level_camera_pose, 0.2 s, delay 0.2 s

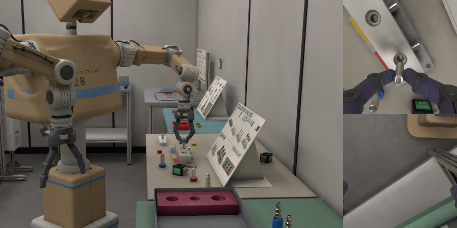R -309 409 1167, 0 100 -1, 57 0 82, 126, tips 0 -74 146, 0 74 147. L 62 468 1836, 0 100 0, 90 0 -43, 6, tips 0 11 146, 0 -12 146. Base. Camera 1426, 0 19 98, 100 -1 0
R423602542500600499557500582126t500500500i500500500 L516617709500600500590500457006t500500500i500500500 B500500500

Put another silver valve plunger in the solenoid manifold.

L516619709500600500590500457000t500489495i500516493
